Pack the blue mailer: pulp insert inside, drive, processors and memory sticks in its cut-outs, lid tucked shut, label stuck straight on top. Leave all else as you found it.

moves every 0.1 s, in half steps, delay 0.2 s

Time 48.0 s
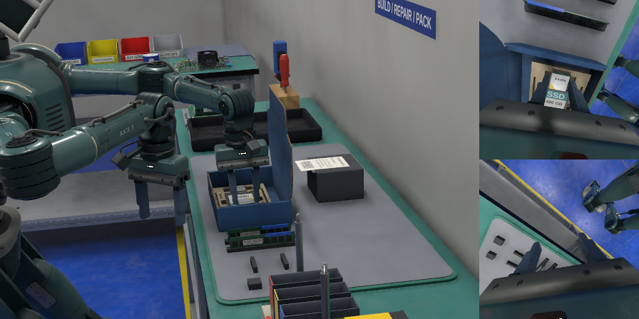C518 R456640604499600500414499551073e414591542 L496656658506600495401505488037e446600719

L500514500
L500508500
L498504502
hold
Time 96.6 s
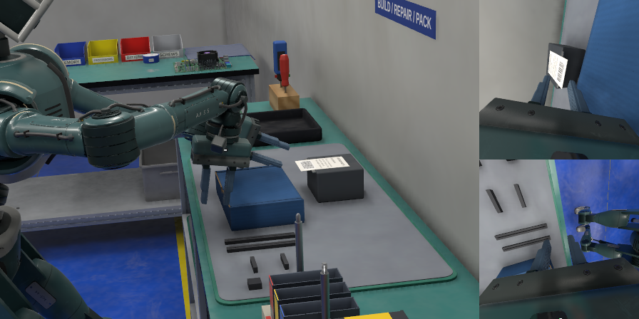C518 R481639621483598497403483485033e443587564 L520639691591541510459591499035e431635747

hold
hold
L516508503e497510488
L534516506500498500500e495518476
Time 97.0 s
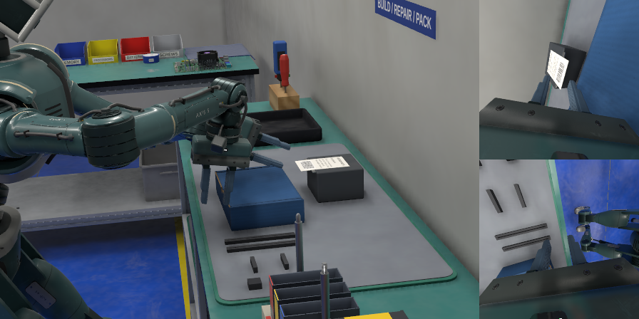C518 R481639621483598497403483485033e443587564 L520639691591541510459591495035e431635747

L538522508
L534518506
L530514505
L526508503
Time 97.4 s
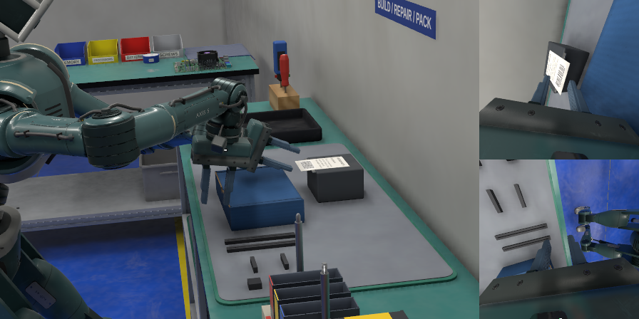C518 R481639621483598497403483485033e443587564 L527643693590541511459591495035e431637743

L514504501
hold
hold
L500500502500500500465
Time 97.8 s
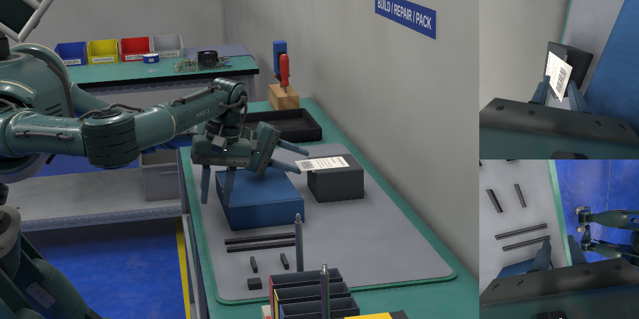C518 R480639621483598497403483485033e443587564 L531644693591541511459591495035e432637741

hold
hold
hold
hold
hold
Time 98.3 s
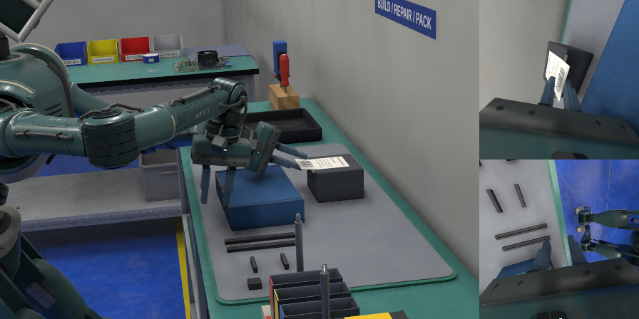C518 R481639621483598497403483485033e443587564 L531644693591541511459591495008e432637742

hold
L498506498
hold
hold
R500500500500500500494 L498484498
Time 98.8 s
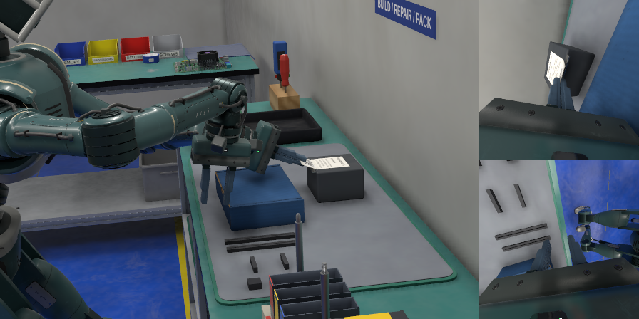C518 R480639621483598497403483485033e443587564 L531643693591540511460592494000e432637742

L498460498
R500500500 L498434498500506500500e516472509
L500430498500512500500e515468519
L504438498500524500500e508470532
L506450494500534500500e502476540
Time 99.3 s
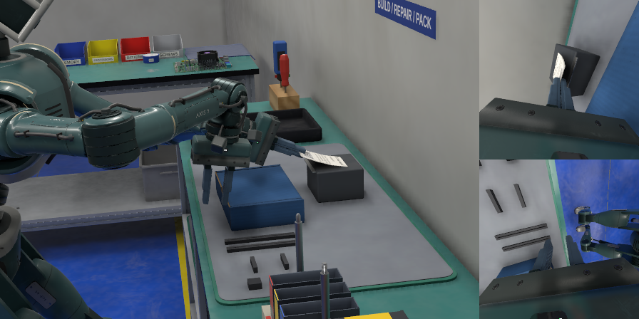C518 R480639621483598497403483485027e443588564 L531634693591540509460592496000e434632743

L506460494498538498500e496478546
L506468496498540498500
L506474498498540500500
L504484496500540500500
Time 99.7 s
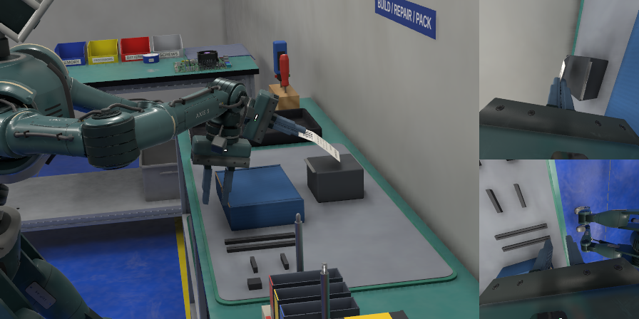C518 R481639621483598497403483485027e443587564 L532624692591540487461592505000e434627752

L500490494498540498500
L494496494498538498500
L482500491498538500500
L471504487498540500500e488480537
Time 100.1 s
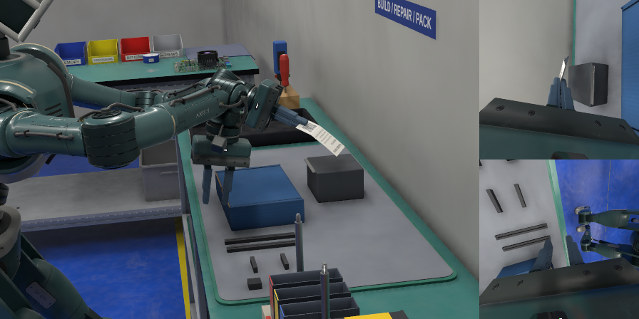C518 R481639621483598497403483485027e443587564 L532620691584538461465592515000e432623760

L459506486498540498500e484486537
L451510484498540498500
L443514481498540498500
R502500504 L439520481498540500500
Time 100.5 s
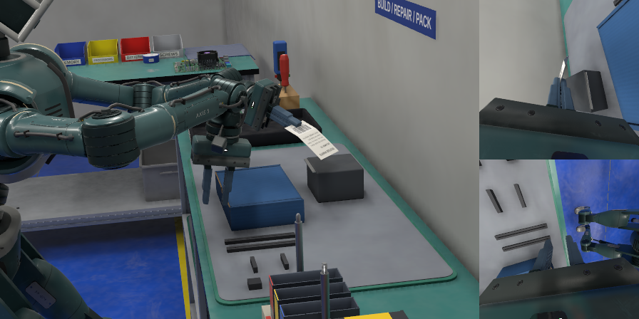C518 R481639621483598497403483485027e443588564 L525621688570537439471593523000e429621767

R511498523502500498500 L437524485498540500500
R524496549502500494500 L441524491498542500500
R535496570502500492500e537488556 L450528494498542498500
R542494584502500492500 L456530500498540498500
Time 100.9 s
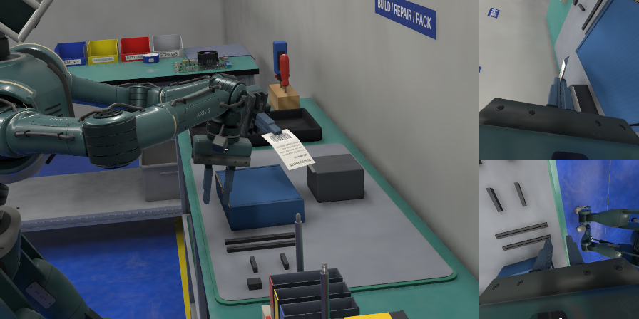C518 R482639624484599498403484485027e445587568 L513625685551536422479593529000e425625770

R542492588502500490500 L462530504498540498500
R542494590502500490500 L468528508498538498500
R544496588502500490500 L476524507498532498500
R544494588502500490500 L482518507498524498500
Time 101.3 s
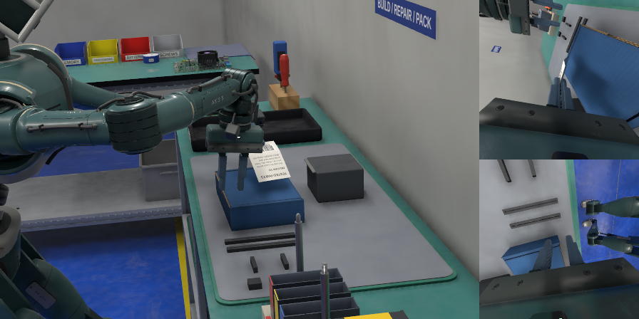C518 R491637642490600498402490484027e454585583 L504632686527534410490594533000e424630767

R542492588502500490500 L490510504
R540494584502500490500e516492585
R533496566502500492500e509490570
R524496545502500494500
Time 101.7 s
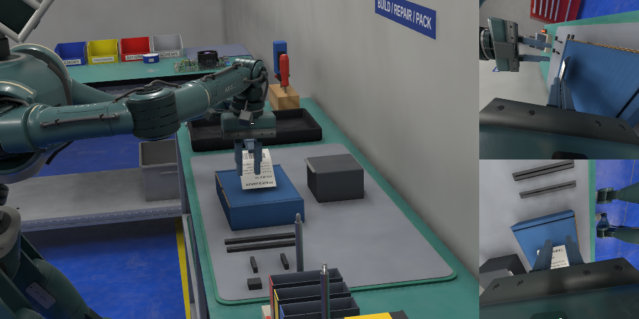C518 R500636660497600499401496484027e459585601 L501635687515533407495594533000e425630766

R513498523
hold
hold
hold
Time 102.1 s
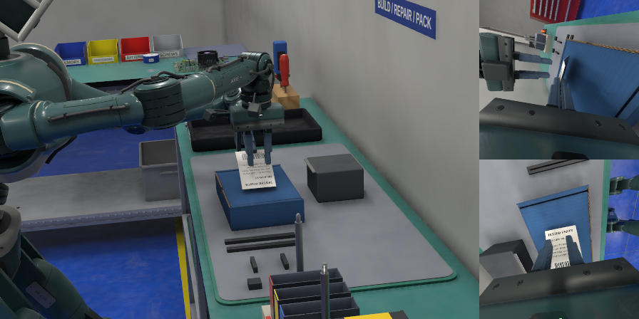C518 R504636669500600500401500484027e459584609 L501635687515533407495594533000e425630766

R498526500 L500514508508498502500
R496552502 L499530514518496503500
R496564502 L499542512526498505500
R498556502 L498546504530500505500
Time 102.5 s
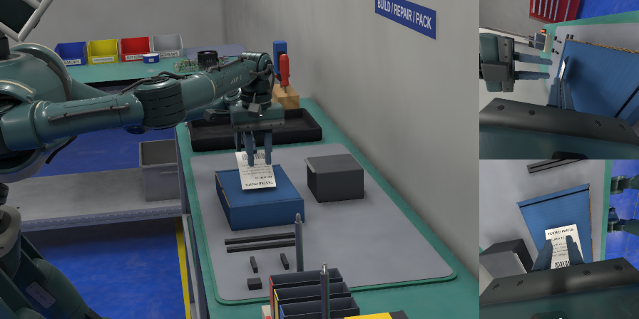C518 R504639669500600500401500484027e460587608 L501637688515537408494593536000e424629767

R498540502 L500540500528500505500
R500526500 L500530500522500503500
R498518500 L500514502512500501500
R500516500
